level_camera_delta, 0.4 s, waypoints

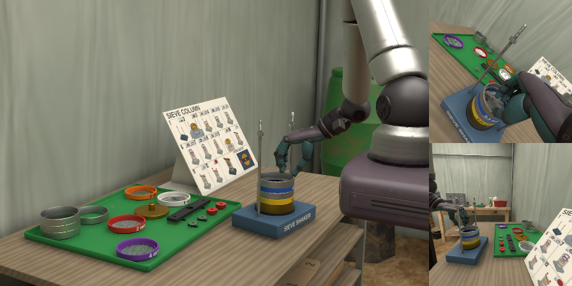R 199 387 1350, -25 97 6, -93 -26 26, 17, tips 15 30 125, 21 63 126, 4 63 125, -13 64 122, -28 65 110. Base. Camera 551, 0 23 97, 100 0 0

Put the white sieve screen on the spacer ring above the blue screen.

R407472531499515494571t500462499i500541499m500537500r500537500l499535495 B500500500
